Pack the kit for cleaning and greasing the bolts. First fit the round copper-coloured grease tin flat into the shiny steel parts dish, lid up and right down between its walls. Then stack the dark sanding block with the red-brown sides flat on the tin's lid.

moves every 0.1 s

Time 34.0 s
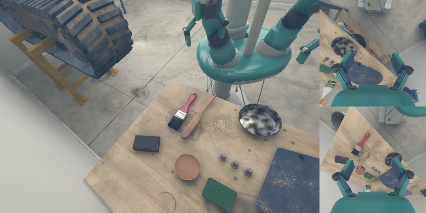C553 R523577368500600500599500513096e527544435 L611601354500600500599500513096e650549414

R500499500 L500499500
R499501498
R497504494499501500500
R495510485497502500500
R492516475495502499500
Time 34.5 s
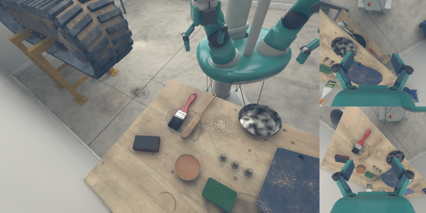C553 R522579364500600498599500511096e527544433 L611601354500600500599500513096e650549414

R489522467494503499500
R487526462493504500500
R487527459492504500500
R487527459491504500500
R486527459491504500500
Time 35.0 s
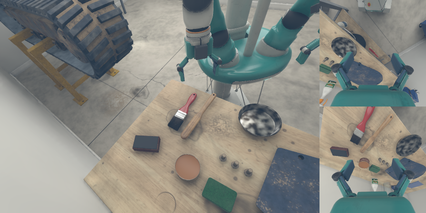C553 R514595342501599484600500504096e526546423 L611601354500600500599500513096e650549414

R486527459492504500500
R486527459492504500500
R487527459491504500500 L500499501
R487527459491504500500
R486527460491504501500
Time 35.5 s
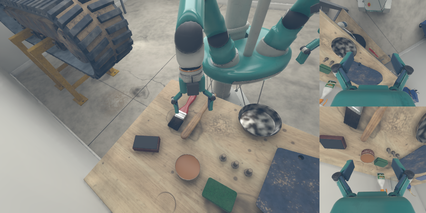C553 R507611319499596470600500496096e523552408 L611601354500600500599500513096e650549414

R487528460491504501500
R487528460491504501500
R488529460492505501500
R488530461492505501500
R490530465492503501500
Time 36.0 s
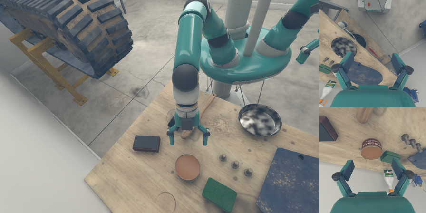C553 R500628298495590458599500488096e520563393 L611601354500600500599500513096e650549414

R492529470494502501500
R494523478496502501500
R497515487
R499507494
hold
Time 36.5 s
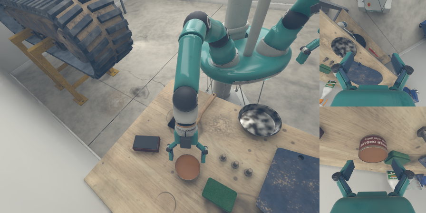C553 R497637289493588454599500486096e519572385 L611601354500600500599500513096e650549414

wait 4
R500497501
hold
hold
hold
R500503499
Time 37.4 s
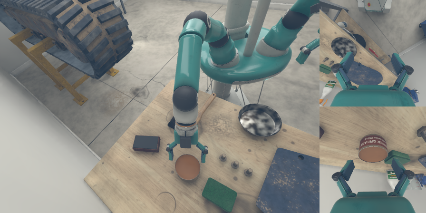C553 R497637290493588454599501486096e519572385 L611601354500600500599500513096e650549414

R501508497
R500513495
R499515493
R499515493
R499514493
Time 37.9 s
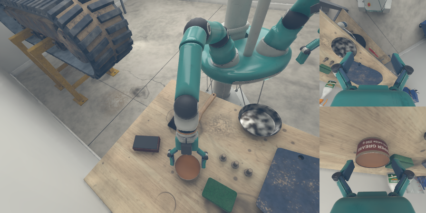C553 R497644286493588454599500486096e519577382 L611601354500600500599500513096e650549414

R499510494
R499507496
R499503498
hold
hold
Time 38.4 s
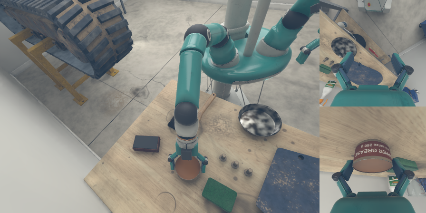C553 R497648284493588454599501486096e519580379 L611601354500600500599500513096e650549414

hold
R500498501500500500480
hold
hold
hold
hold
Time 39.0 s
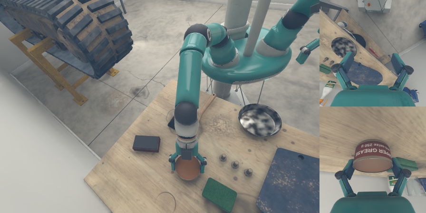C553 R497648284493588454599501486090e519580379 L611601354500600500599500513096e650549414

hold
R500495500
R500489500500499500500
R502476502500498500500
R506462504499497500500
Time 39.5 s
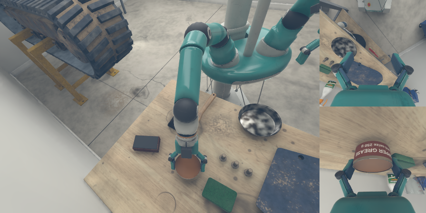C553 R498642285494588454599501488089e519579380 L611601353500600500599500513096e650549414

R517457510499496500500
R530462518500495500500
R541473524501494500500
R546484527500495500500
R548493528500495500500
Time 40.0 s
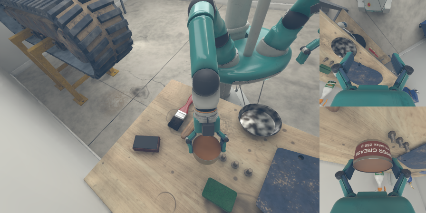C553 R517628295498588453600501497089e524563391 L611601354500600500599500513096e650549414

R549497528501495499500
R549498528501495499500
R549498529500494500500
R549498529500494500500
R549498528500495499500
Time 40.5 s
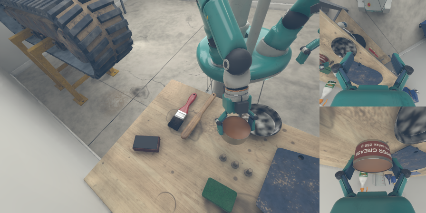C553 R544628310503588453600501508089e530552403 L611601354500600500599500513096e650549414

R549498528501495499500
R549499528501494500500
R547501527500495500500
R543505525500495500500
R532509519
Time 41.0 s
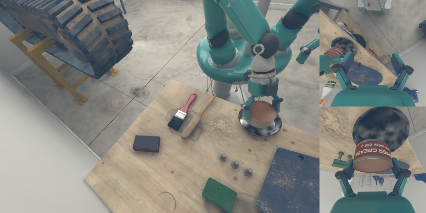C553 R569630324507588454599501517089e536547409 L611601354500600500599500513096e650549414

R518511511500498499500
R508508504
R502503502
hold
hold
hold
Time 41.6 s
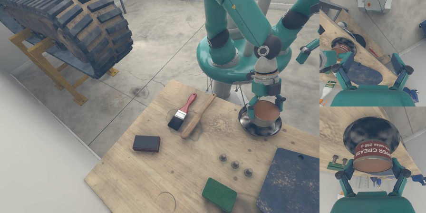C553 R572633326508588454598500518089e537548408 L611601354500600500599500513096e650549414

hold
R499503500
R499509500
R499515500
R499517500
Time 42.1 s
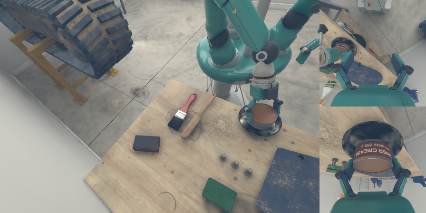C553 R572639325508588454598500518089e537548406 L611601354500600500599500513096e650549414

R499516500
R500512501
R500509501
R500505501
R500502501
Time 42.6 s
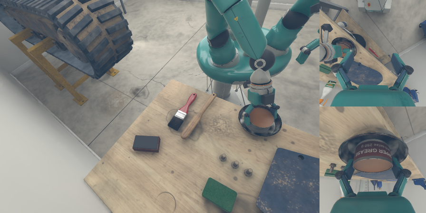C553 R571645325508588453598500518089e538550402 L611601354500600500599500513096e650549414

hold
hold
R500501501501500500510
hold
hold
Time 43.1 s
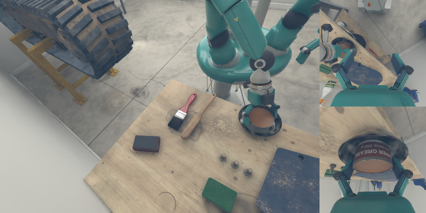C553 R571645325508588454598500518096e538550402 L611601354500600500599500513096e650549414

hold
R500498501
R500494501500502500500
R500488501500505500500
R500478500500509500500
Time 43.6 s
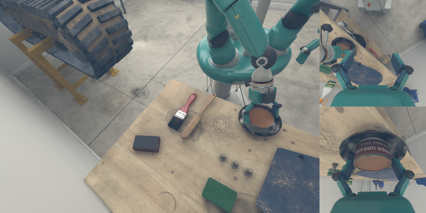C553 R571642325506588454599500512096e538550403 L611601354500600500599500513096e650549414

R498470500500513499500
R492466500499516499500
R483467499499517499500
R472476497500517499500
R464486495500518499500
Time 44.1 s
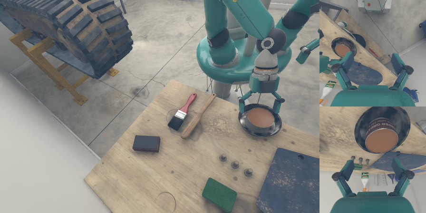C553 R562627324493588453598498482096e537547410 L611601354500600500599500513096e650549414

R460495495499518499500
R459499495499518500500
R459501496499518500500
R459501496499518500500
R459501496499518500500
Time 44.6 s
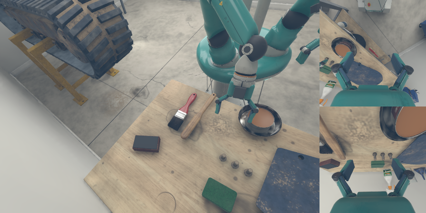C553 R540627322479588457587496450096e533548410 L611601354500600500599500513096e650549414

R459501495499518500500
R459502495499518500500
R459501496499518500500
R460501496499518500500
R460501496499518500500
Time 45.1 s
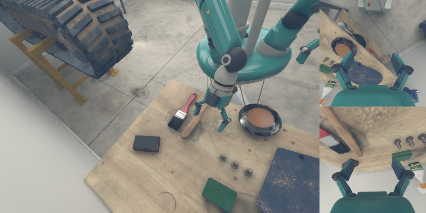C553 R518629319466587465565495424096e529551407 L611601354500600500599500513096e650549414

R459501496499518500500
R459501496499518500500
R460501496499518500500
R460502496498518500500
R460502496498518501500
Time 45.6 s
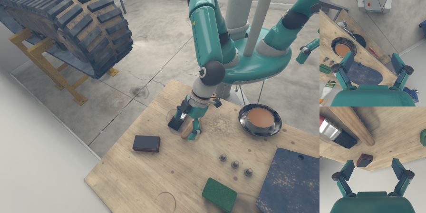C553 R495630317457587476535492407096e525556400 L611601354500600500599500513096e650549414

R460502496499518501500
R460502496499518500500
R460504496499518500500
R460505497499518501500
R461506497499517501500
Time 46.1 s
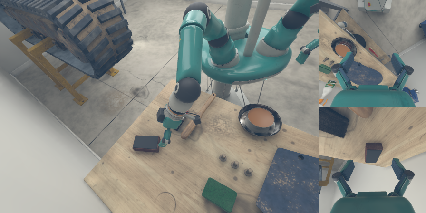C553 R473633315451587491502491400096e520567390 L611601354500600500599500513096e650549414

R464508497498516501500
R469510498499514501500
R478509499499508501500
R487508499
R495504500500500501500
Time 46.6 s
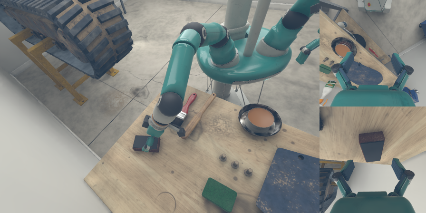C553 R461639314449586498485490402096e515579382 L611601354500600500599500513096e650549414

hold
hold
R498502500
R495507500
R492513500
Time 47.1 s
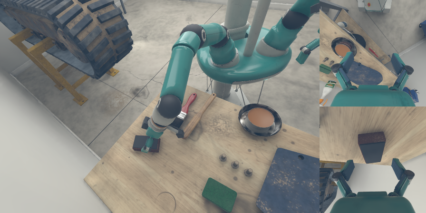C553 R460640314449586499485490402096e515580381 L611601354500600500599500513096e650549414

R491517500
R491516500
R491513501
R493510501
R495507500
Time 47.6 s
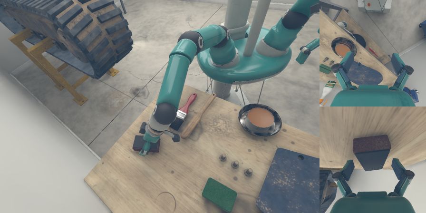C553 R455649314449586499486490402096e512585380 L611601354500600500599500513096e650549414

R497503500
hold
R500499501
hold
R500498501500500500460
R500498500500500500460
R500499500500500500460
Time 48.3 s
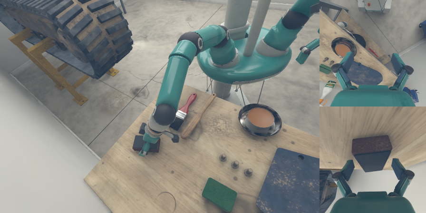C553 R454650314449586499486490402096e512586380 L611601354500600500599500513096e650549414

hold
hold
hold
hold
hold
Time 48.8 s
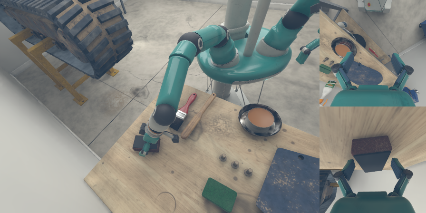C553 R454650314449586499486490402089e512586379 L611601354500600500599500513096e650549414

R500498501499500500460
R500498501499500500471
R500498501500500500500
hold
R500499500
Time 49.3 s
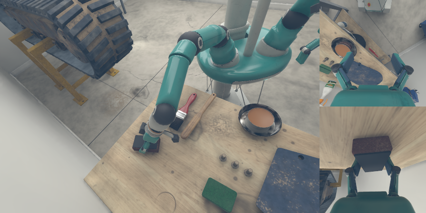C553 R455650314449586498486490402062e512586380 L611601354500600500599500513096e650549414

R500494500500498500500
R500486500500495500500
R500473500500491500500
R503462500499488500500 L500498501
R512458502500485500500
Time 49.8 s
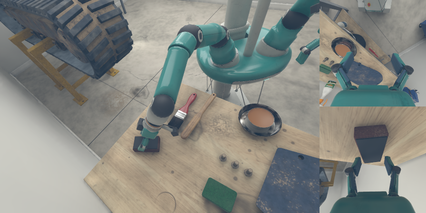C553 R455640313449586492498489401063e512579384 L611601354500600500599500513096e650549414

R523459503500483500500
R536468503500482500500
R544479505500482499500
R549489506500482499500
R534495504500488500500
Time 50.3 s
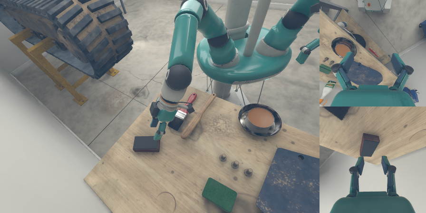C553 R475626315455586476531489406048e519561398 L611600354500600500599500513096e650549414

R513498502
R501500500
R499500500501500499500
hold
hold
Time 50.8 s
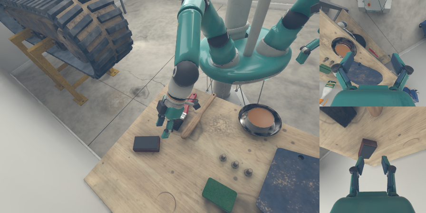C553 R478626315456586474535490407048e520560399 L611601354500600500599500513096e650549414

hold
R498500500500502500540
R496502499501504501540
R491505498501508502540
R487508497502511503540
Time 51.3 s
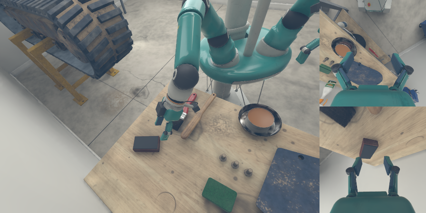C553 R476627315453586478529491405066e519562396 L611600354500600500599500513096e650549414

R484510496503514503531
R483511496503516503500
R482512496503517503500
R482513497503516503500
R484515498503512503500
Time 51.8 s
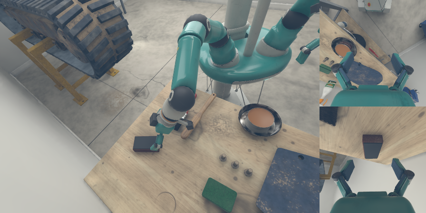C553 R467634313446584498500498400096e518576382 L611601354500600500599500513096e650549414

R485515499502508502500
R488512500501504501500
R491509500
R495504501
hold
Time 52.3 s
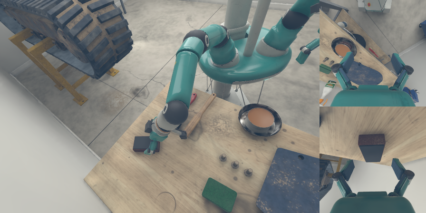C553 R461640312444583504493500400096e517584378 L611600354500600500599500513096e650549414

hold
hold
R498502500
R495506501
R492511501
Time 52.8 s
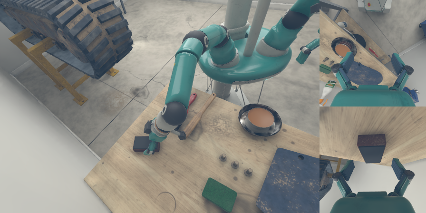C553 R460642313444583504493500400096e516585378 L611601354500600500599500513096e650549414

R490513501
R490513501
R491512502
R493509502
R495506501
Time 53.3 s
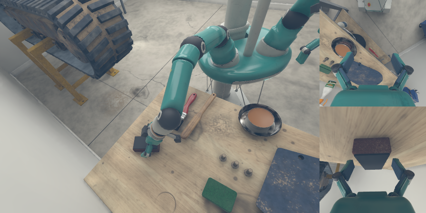C553 R455649313444583504493500400096e514589377 L611601354500600500599500513096e650549414

R497502500
hold
R500499501
hold
R500499501500500500460
R500499500500500500460
